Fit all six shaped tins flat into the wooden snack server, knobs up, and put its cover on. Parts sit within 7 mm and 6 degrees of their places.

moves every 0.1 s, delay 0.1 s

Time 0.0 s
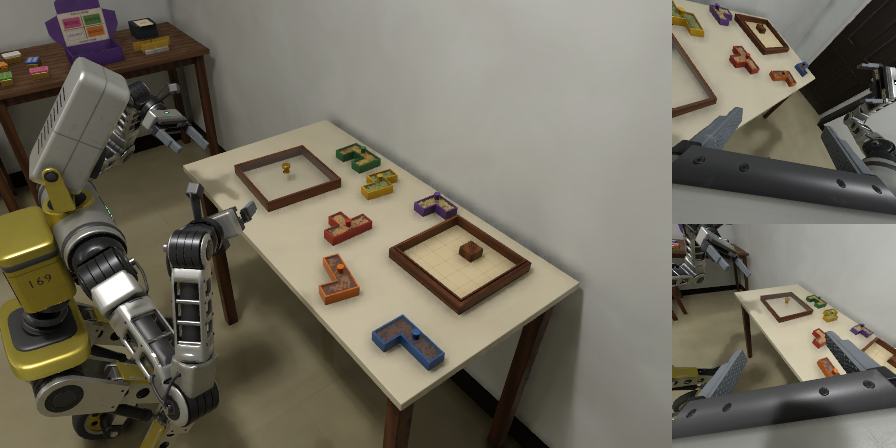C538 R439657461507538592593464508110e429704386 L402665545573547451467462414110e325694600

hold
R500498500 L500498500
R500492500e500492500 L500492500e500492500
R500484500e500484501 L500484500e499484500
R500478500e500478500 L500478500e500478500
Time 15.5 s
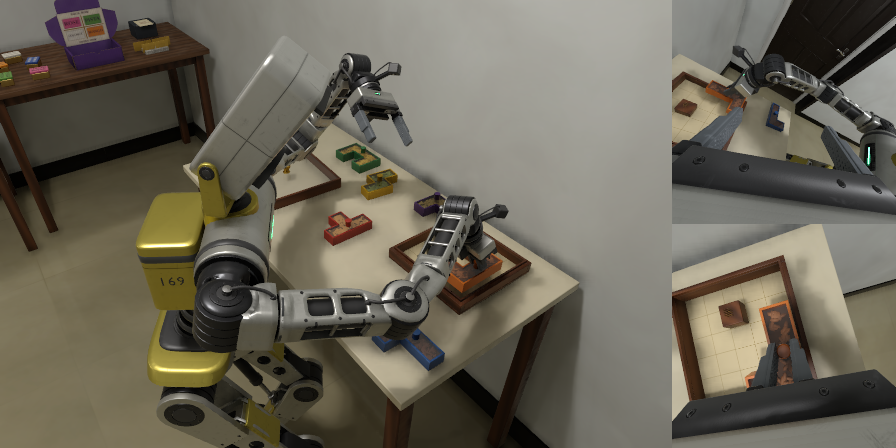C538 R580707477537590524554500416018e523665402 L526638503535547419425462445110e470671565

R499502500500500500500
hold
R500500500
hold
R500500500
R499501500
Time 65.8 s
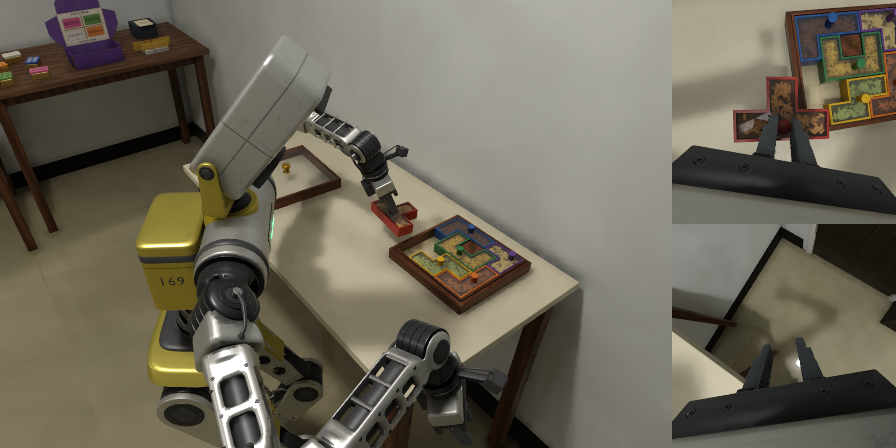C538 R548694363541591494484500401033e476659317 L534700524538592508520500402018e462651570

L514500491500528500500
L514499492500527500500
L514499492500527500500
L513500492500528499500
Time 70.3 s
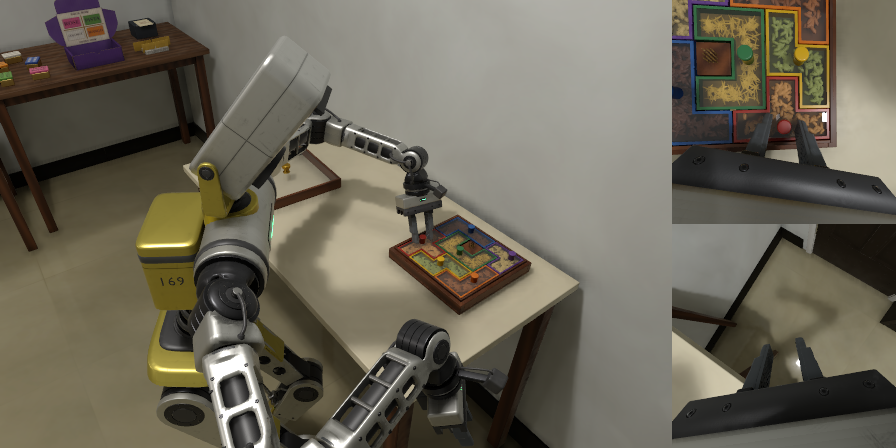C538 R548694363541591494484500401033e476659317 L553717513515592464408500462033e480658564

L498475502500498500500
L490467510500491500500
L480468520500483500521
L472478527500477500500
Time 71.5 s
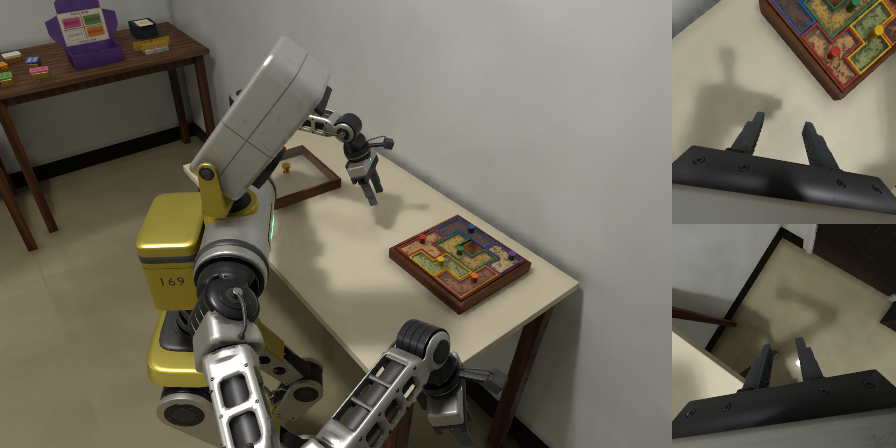C538 R549694363541591494484500401033e476659317 L522702543538592491474502403054e435648571

L465500533500473500500e459498486
Re501499500 L466500532500473500500e461496486
L465500533500472500500e464495483
L465500533501472500500e466495482
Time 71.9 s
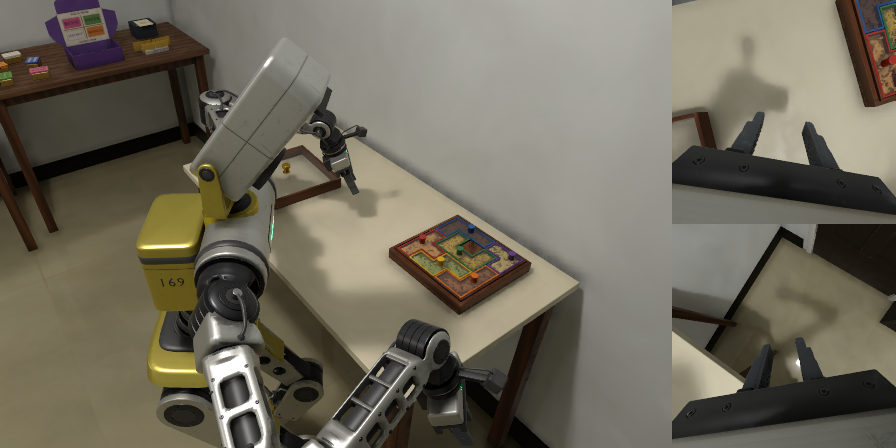C538 R549694363540591494484500401033e476659317 L506702557539592507516501401054e416646565

Re500500500 L464501533501472500500e470497482
L464500532500472500500e474499482
L464500532500472500500
L464501532501472500500
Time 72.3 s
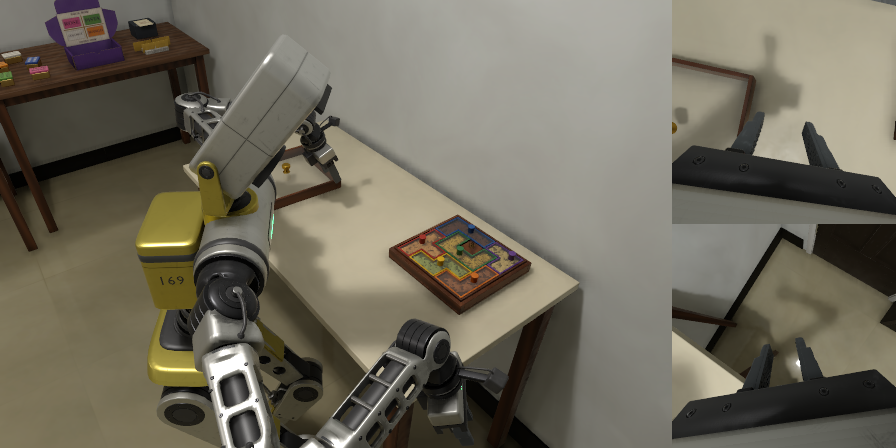C538 R549694363541591494484500401033e476658317 L491702571533592523555501417054e402645557

L463500532501472500500
L463500532500472499500
L463500532500473499500e486501486
L463501531500473500500e491502490
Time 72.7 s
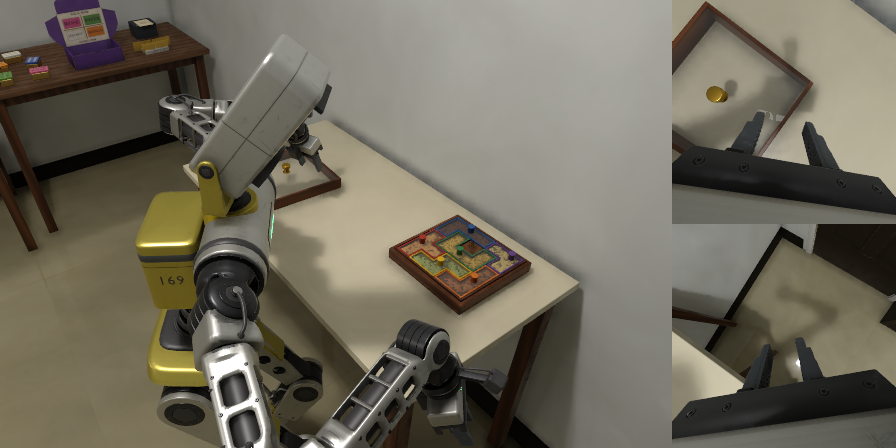C538 R548694363541591494484500401033e476658317 L475702585521591535585501447054e394643550

L463502530501473500500e493501492
L466504528501475500500e494500494
L471507524500478499500
L480510517500484500500
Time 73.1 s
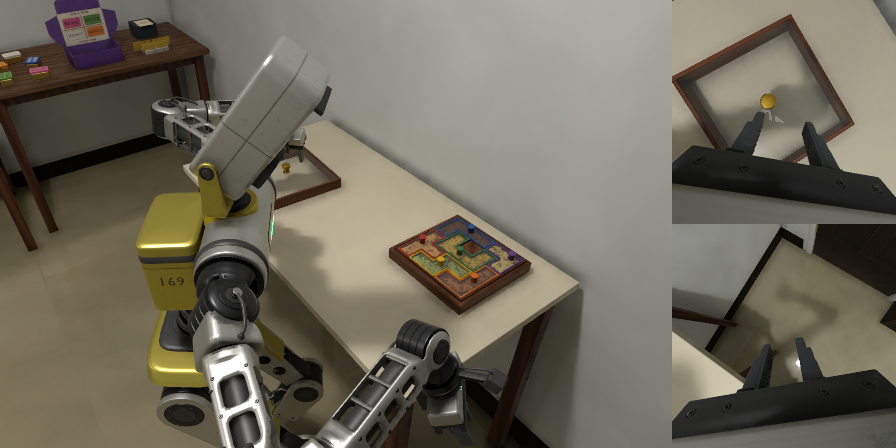C538 R548694363541591494484500401033e476659317 L459703598507591541599500483054e390644546

L488511510500491500500
L495507504501496500500
hold
hold
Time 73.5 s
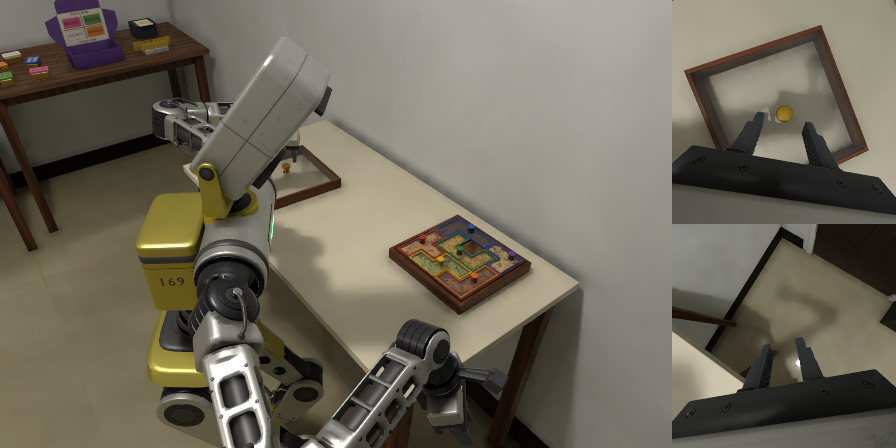C538 R548694363541591494484500401033e476659317 L455707601502591542600500496054e390645546

hold
L500509504
L501518508
L502521510
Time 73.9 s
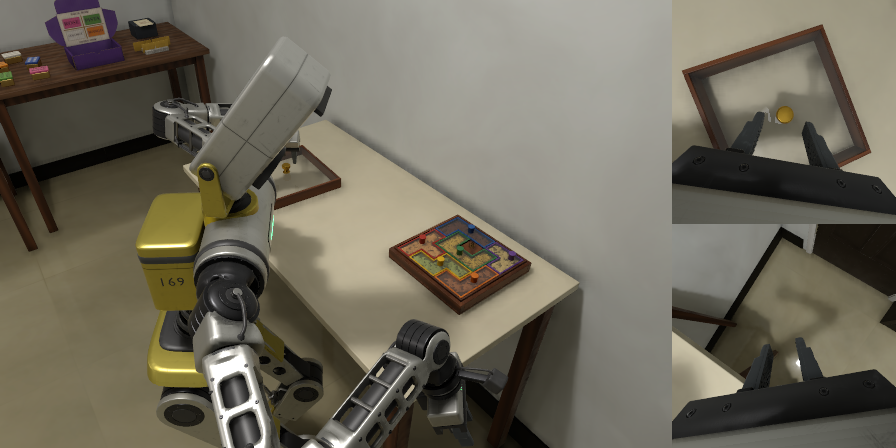C538 R548694363541591494484500401033e476659317 L454710603502591542600500496054e391645546

L501518509
L500514506
L500511504e504506504
L500506503e502504502
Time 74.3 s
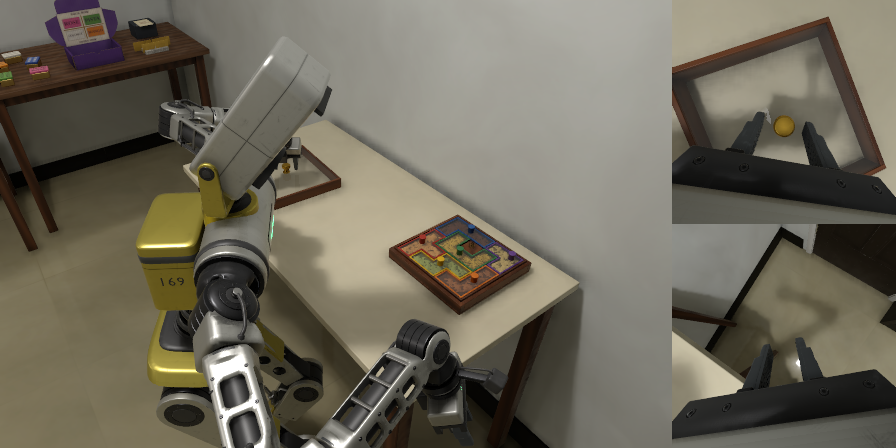C538 R549694363541591494484500401033e476659317 L455717606502591542600500496054e393647549

Le500503500
hold
L500499499500500500460
L500500500500500500460
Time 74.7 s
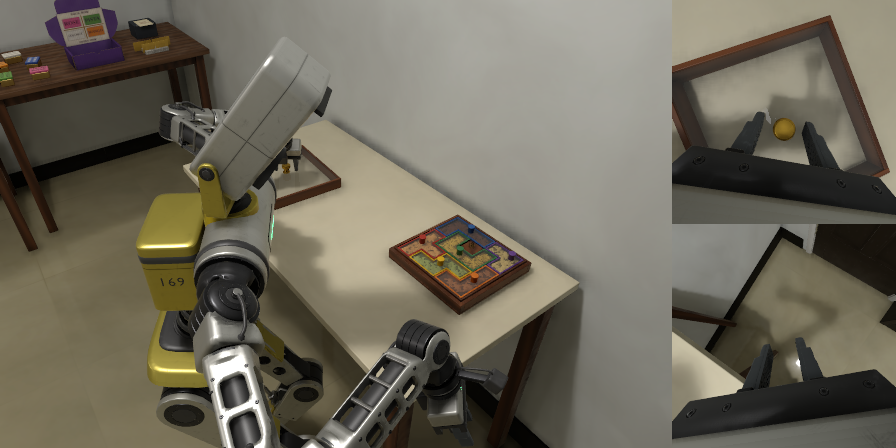C538 R548694363541591494484500401033e476659317 L455718606502591542600500496054e393648549

L500500500500500500460
L500500500500500500490
L500500500500500500490
L500500500500500500490
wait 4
L500488500
L502474499500501500500
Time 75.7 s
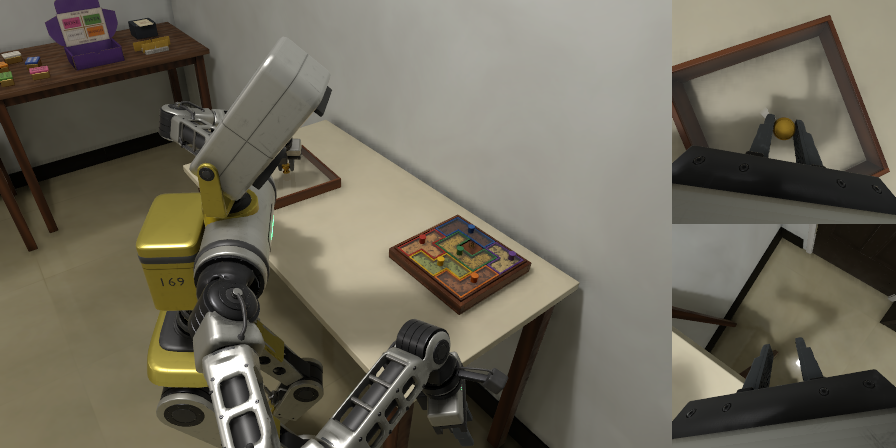C538 R548694363541591494484500401033e476659317 L455718606502591542600500496027e393648549

L510462492500504500500
L520458483500507500500
L531467474501510500500e504496504
L539480468501513500500
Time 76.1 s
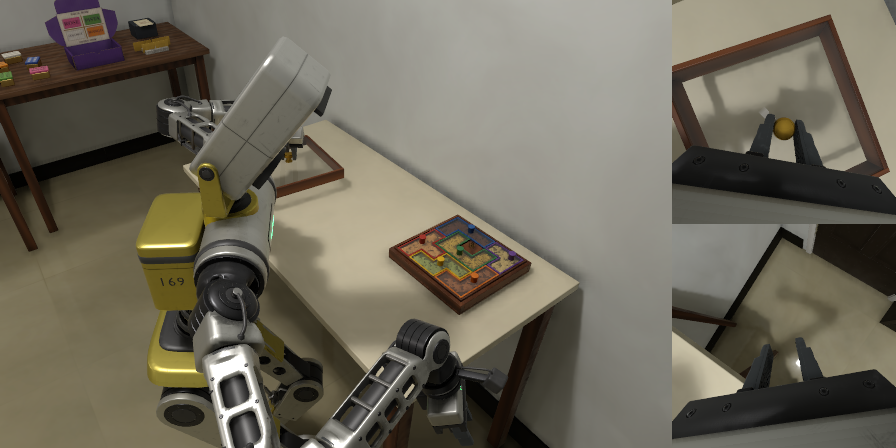C538 R548694363541591494484500401033e476659317 L459704603504591541600500490027e393644548

L543490465500515499500
L544496463500516499500
L544499463500515500500
L543499463500515500500e527504521
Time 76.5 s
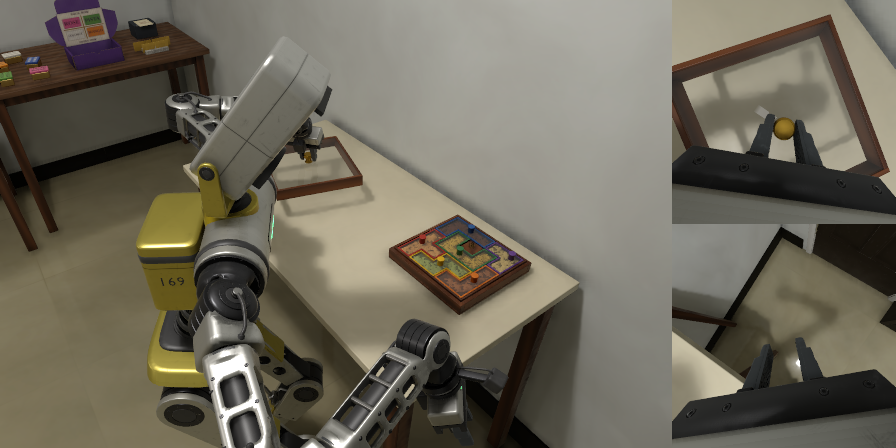C538 R549694363541591494484500401033e476659317 L477699588513591540595500469027e399643554

L543499463500516500500e530506521
L543499463500516499500e535507521
L543499462500515499500
L543498463500515499500
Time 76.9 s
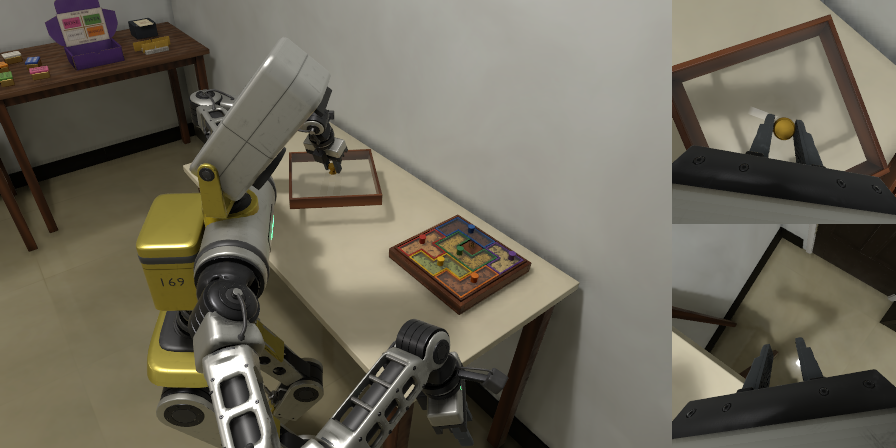C538 R549694363540591494484500401033e476659317 L496699572522591536585500448027e413646563

L543499462499515500500
L543498463500515500500
L542499462500515500500
L542498462500515500500
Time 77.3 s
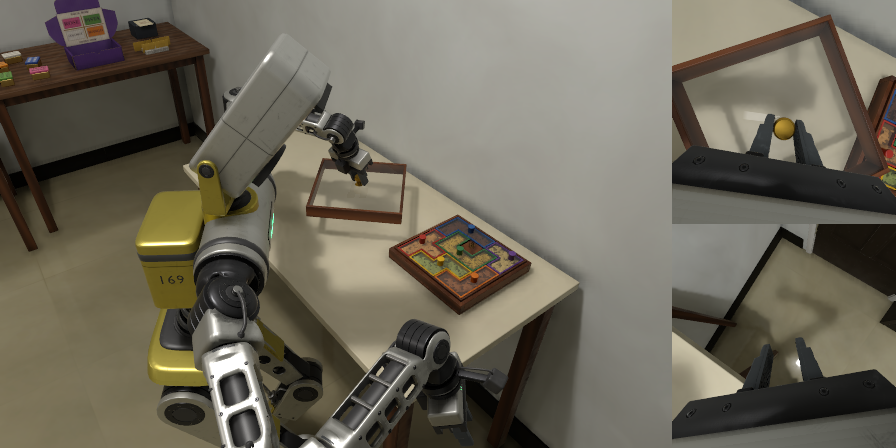C538 R549694363540591494484500401033e476658317 L515699556529591530572500430027e434647571

L543498462500516499500
L543498463500516499500
L542498463500515499500
L542498462500515500500
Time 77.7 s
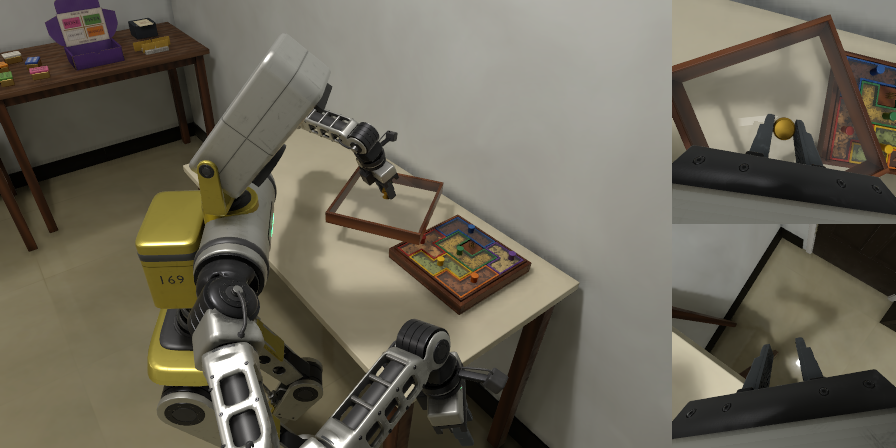C538 R549694363541591494484500401033e476658317 L534699540536591522553500415027e457650571

L542499462500515500500
L542499462500515499500
L541498462500515499500
L541498462500515499500
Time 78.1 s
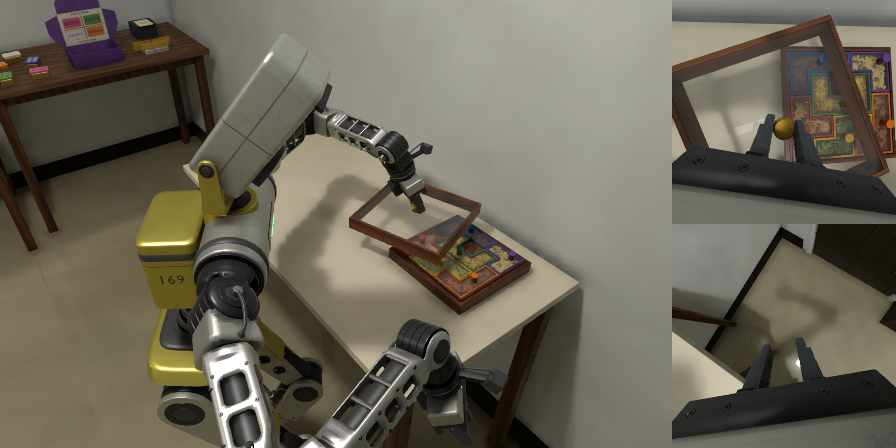C538 R549694363541591494484500401033e476658317 L552699523540591514533500405027e478653565

L541500464499515499500
L538503466499514499500
L531508472500511500500
L523512479500508500500
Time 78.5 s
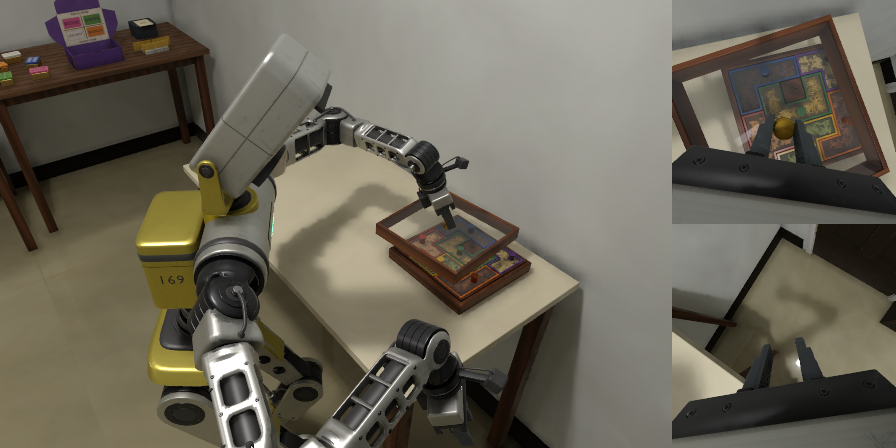C538 R549694363541591494484500401033e476658317 L570700507542591504511499401027e494655555

L513514489500504499500e509504491
L505513497e502503498
L500506501500500499500e499502501
L499501501e499500501
